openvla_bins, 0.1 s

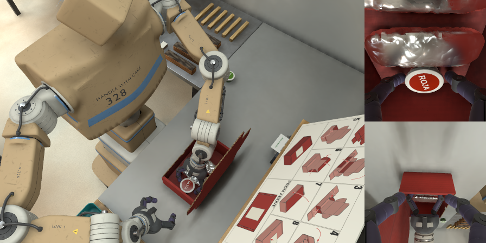R -62 282 899, 35 1 94, -78 -55 30, 61, tips 0 -39 146, 0 38 146. L 23 243 1058, -21 68 70, 79 54 -30, 60, tips 0 38 146, 0 -38 147. Base. Camera 1070, -1 -48 -88

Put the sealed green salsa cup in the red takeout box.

128 128 128 128 128 128 123 128 128 128 128 128 128 128 127 129 128 128 128 124 128 128 128 128 128 128 128 128 128
